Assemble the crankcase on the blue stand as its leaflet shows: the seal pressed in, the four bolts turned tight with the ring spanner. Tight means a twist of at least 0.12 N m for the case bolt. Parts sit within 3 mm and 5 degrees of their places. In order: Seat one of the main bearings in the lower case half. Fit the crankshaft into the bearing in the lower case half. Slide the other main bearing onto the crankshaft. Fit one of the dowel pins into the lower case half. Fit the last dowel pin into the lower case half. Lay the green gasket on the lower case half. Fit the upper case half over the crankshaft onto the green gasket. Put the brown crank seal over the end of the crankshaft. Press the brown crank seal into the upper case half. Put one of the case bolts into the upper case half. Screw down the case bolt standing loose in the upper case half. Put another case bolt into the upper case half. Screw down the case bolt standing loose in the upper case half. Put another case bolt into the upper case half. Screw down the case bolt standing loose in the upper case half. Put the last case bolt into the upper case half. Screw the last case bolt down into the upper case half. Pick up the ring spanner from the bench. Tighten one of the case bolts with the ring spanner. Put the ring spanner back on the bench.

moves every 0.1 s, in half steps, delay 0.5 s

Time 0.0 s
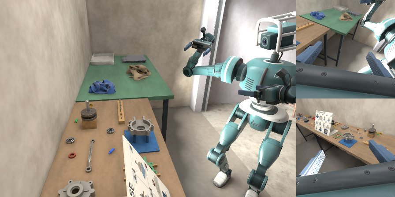C527 R570563532441525423419488558110e584614606 L613582441454526585588502547110e689622405

hold
R500496500 L500496500
R500486500e500486500 L500486500e500486500
R500474500e500474500 L500474500e500472500
R500462500e500462500 L500462500e500462500
R500452500e498450502 L500452500e498454500
R500446500e498444502 L500446500e496450500
R500452500e500452500 L500452500e498454500
R500458500e500458500 L500458500e502458500
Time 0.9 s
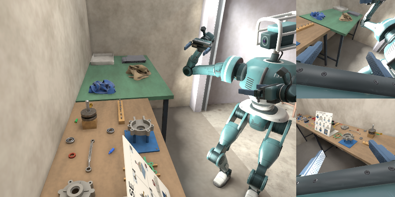C527 R570560532441525423419488558110e584613607 L613580441454526585588502547110e689621405

R500460500e500460500 L500460500e502458500
R500458500e500458500 L500458500e500458500
R500458500e500458500 L500458500e500458500
R500458500e500460500 L500458500e500458500
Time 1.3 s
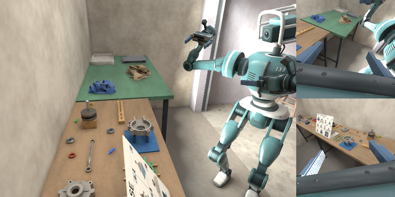C527 R570550532441525423419488558110e584603607 L613570441454526585588502547110e689612405

R500458500e500458500 L500458500e500458500
R500460500e500460500 L500460500e500460500
R500462500e500462500 L500462500e500462500
R500462500e500462500 L500462500e500462500
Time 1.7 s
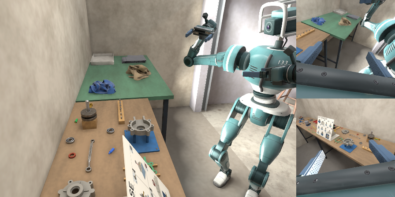C527 R570541532441525423419488558110e584594607 L613561441454526585588502547110e689602405

R500462500e500462500 L500462500e500462500
R500468500e502470498 L500468500e502466500
R500480500e502484496 L500480500e506476503
hold
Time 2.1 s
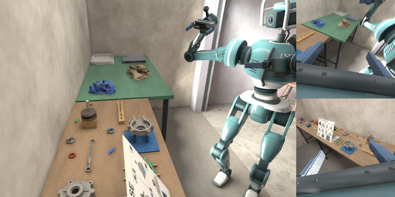C527 R570532532441525423419488558110e584585607 L613552441454526585588502547110e689594405

hold
hold
hold
hold
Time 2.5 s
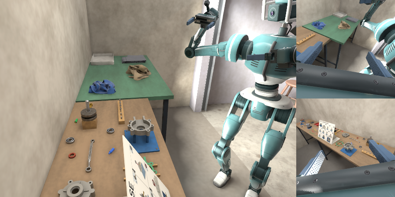C527 R570525532441525423419488558110e584577607 L613545441454526585588502547110e689586405

B501500499
B506500495
B515500489
B525500482
B534499476
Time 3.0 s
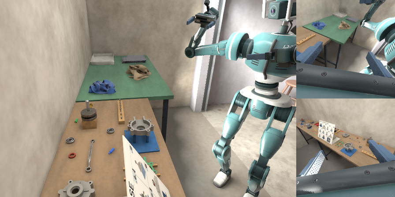C527 R570525532441525423419488558110e584577606 L613545441454526585588502547110e689585405

B542498469
B548498464
B555498459
B560498455
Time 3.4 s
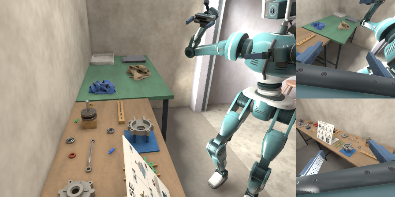C527 R568525532439524424421488560110e584577606 L609544441456526586589503545110e686584403

B565497452
B568496449
B571496447
B572496447
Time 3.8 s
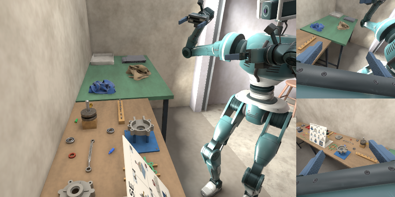C527 R555525531433525430427488567110e579577604 L588545436464526590593502536110e663584393

B572496447
B570496448
B568497449
B565497451
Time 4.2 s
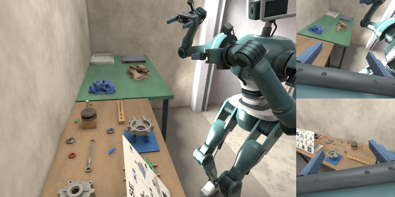C527 R536525531423525441437488577110e571577600 L555545433478526594597502523110e625584380

B560497455
B554497460
B547498465
B540499470
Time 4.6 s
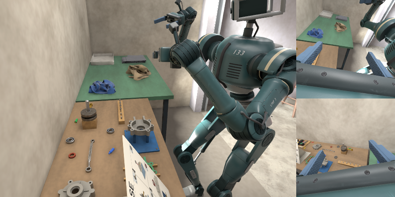C527 R516525536415525453450488586110e561577598 L519545436493526596600502507110e580584372

B532499475
B524500482
B515500489
B507500495
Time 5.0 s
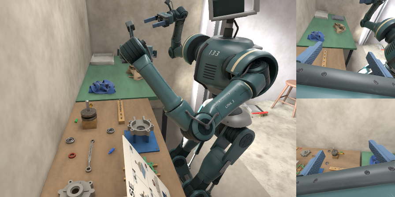C527 R500525541410525465461488591110e553577598 L491545442505526596600502494110e541584371

hold
hold
hold
hold
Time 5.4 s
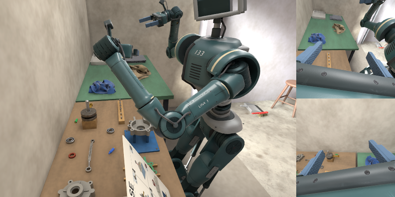C527 R493525545408525471467488594110e548577598 L476545447511526596599502488110e519584373

hold
hold
E502502
E518518
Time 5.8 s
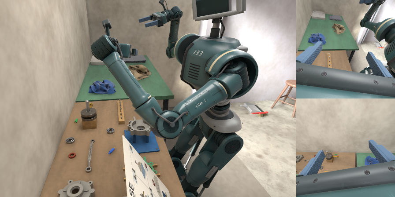C527 R493525546407525471468488594110e548577598 L476545447512526596599502487110e517584373

E548548
E582581
E608607
E616616
E606606
E577577
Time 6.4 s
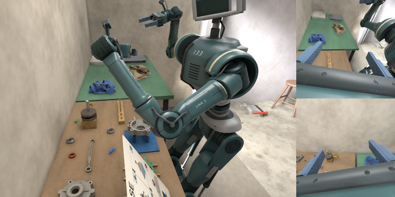C527 R492525545407525471468488594110e547577598 L476545447512526596599502487110e517584373

hold
hold
hold
hold
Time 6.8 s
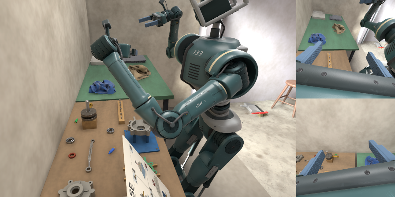C527 R492525545407525471468488594110e547577598 L476545447512526596599502487110e517584373

hold
hold
hold
B500498503
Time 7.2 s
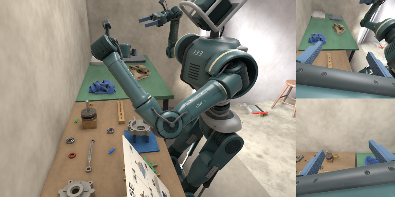C527 R492525545407525471468488594110e547577598 L476545447512526596599502487110e517584373

B503492513
B507484525
B511476537
B513471545
B513470548
B512471546
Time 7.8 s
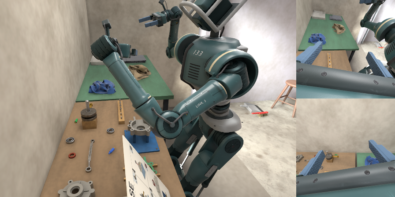C527 R492525545407525471468488594110e547577598 L476545447512526596599502487110e517584373

B511475540
B508481529
B505490516
hold
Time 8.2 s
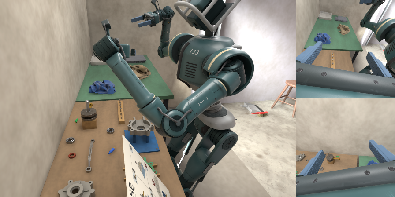C527 R480525544411525462459488590110e529577602 L473545445502526596600502497110e521584376

hold
hold
hold
hold
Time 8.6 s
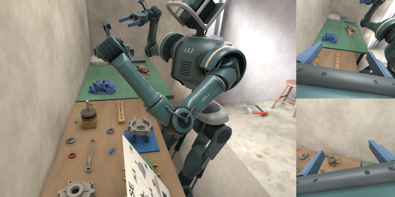C527 R465525542416525452448488585110e508577605 L470545442491526596600502509110e526584379

hold
R506518481500486500460 L493524508490488492460
R511542461500470500460 L484554519480474485460
R519564443503454499460 L475584529468460477460
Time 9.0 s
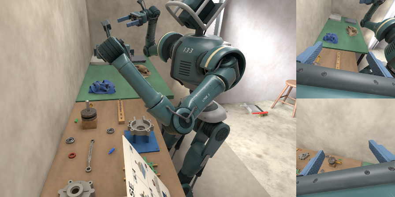C527 R464525541416525451447488584110e506577605 L470545441490526596599502510110e527584379

R525580428503442499460 L471604534463450470460
R528586421503436499460 L470614531457444468466
R528588421503434499460 L472616527455442467500e488482502
R525586422503430499463 L476616523457444468500e474484517
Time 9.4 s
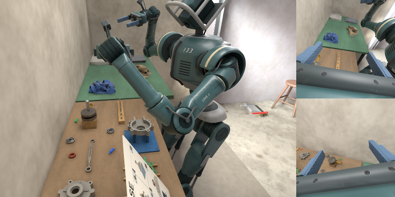C527 R465526540418525448445488582110e506578604 L469546442488529595599501513108e527584378

R517584421503430499500 L478618517463446470500e470494527
R501582423506442496500 L480616511472452478500
R483580424512458492500 L481616510482458486500
R461576426523490486500 L483616504487462490500
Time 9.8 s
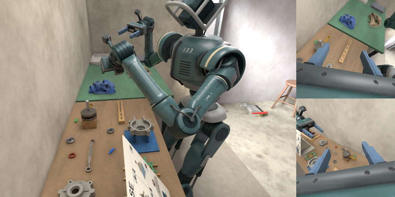C527 R469542526444526422417488555073e508597597 L464567449467556576588489546072e531584375

R443574427533520483500 L485614500487462490500
R436564440535532484500e436418520 L488604497489466491500
R434552450531532487500e425438489 L491598496490468494500
R429546452530532489500e417464460 L491592496490472494500
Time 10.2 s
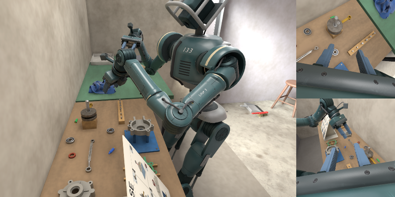C527 R473560509487529405401489510037e510606590 L459592453458580542561490579056e525583379

R424544452531532487500e413486433 L493586497491476494500
R420542453532532485500e413500411 L494580498493480495500
R415544449532536485500e417502395 L496568499
R412546445534538486500e423496385 L498550499
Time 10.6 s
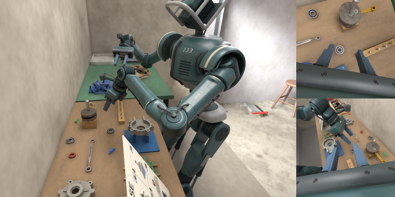C527 R463575493489548413401498512036e499593594 L455615453456587523537495593056e525590385

R412548445536538484500 L501526498
R415548449536536484500
R425550457531532487500 L500500500
R440552467523526490500
